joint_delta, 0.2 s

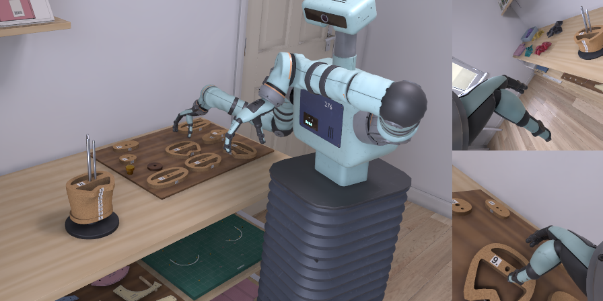R joints -20 25 52 112 53 -86 65, 213 -644 843, 25 8 -97, 29 -96 0, 67, tips 13 0 105, 18 79 105, 4 79 105. L joints 116 69 -79 126 113 -99 115, 431 118 1155, 0 0 -100, -100 0 0, 81, tips 13 10 103, 18 -89 104, 3 -90 105. Torso joints 257. Base. Camera 1075 1058 1668, -48 -77 -42, -86 51 6

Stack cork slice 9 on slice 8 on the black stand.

R492495504469493543463499t500500500i500500500m500500500 B500500500
